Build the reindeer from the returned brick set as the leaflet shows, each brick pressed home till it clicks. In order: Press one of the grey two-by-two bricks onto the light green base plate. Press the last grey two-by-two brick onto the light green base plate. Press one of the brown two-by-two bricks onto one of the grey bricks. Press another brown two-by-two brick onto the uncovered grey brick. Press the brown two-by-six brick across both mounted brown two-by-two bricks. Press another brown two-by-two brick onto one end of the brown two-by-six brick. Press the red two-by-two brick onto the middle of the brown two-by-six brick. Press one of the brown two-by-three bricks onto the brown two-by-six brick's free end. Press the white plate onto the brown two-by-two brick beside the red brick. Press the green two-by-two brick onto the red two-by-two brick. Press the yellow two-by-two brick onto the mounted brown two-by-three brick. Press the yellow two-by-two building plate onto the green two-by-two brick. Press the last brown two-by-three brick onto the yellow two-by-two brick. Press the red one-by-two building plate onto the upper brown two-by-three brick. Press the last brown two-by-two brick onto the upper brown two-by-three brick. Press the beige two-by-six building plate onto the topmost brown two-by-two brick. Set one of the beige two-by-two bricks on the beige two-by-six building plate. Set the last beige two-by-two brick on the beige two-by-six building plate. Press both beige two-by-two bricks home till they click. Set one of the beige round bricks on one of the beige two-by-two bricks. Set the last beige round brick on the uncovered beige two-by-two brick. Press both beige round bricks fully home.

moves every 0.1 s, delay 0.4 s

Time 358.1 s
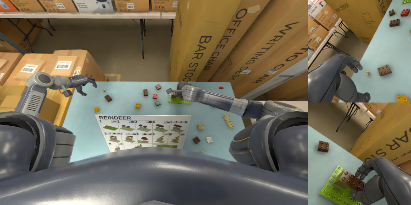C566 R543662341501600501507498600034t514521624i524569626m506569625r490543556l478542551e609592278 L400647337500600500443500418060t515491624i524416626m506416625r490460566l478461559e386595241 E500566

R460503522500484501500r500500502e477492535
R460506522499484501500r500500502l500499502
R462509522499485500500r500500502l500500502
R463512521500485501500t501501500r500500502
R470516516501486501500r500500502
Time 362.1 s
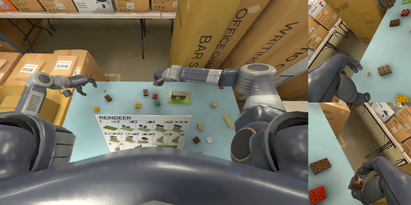C566 R508662362500600501445499584026t515524624i524564626m506565625r490540559l479539554e588580308 L400647337500600500443500418060t515491624i524416626m506416625r490460566l478461559e386595240 E500566

R529484476499482500500e532497476
R534493472499482501500r499501499l500501499e534509470
R536500472499482501500
R534508473499482500500
R529516476500481500500
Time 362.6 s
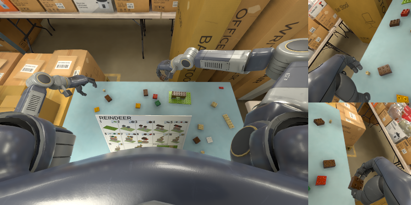C566 R516640356500600500418500558026t515524624i524564626m506565625r490541557l478541552e598557307 L401647337500600500443500418060t515491624i524416626m506416625r490460566l478461559e386595240 E500566

R519525484500482500500
R511533491499484500500e495527496
R505531496499487500500
R502523498500491500500
R501511499501495499500
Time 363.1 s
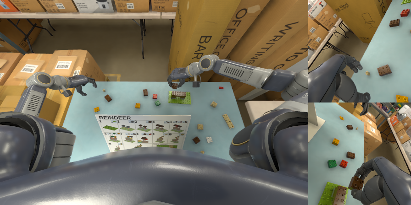C566 R533644343499600500404499527026t515524624i524564626m506565625r490542556l478542551e613567290 L400647337500600500443500418060t515491624i524416626m506416625r490460566l478461559e386595241 E500566

hold
R501499499500500500500
hold
hold
R499502499
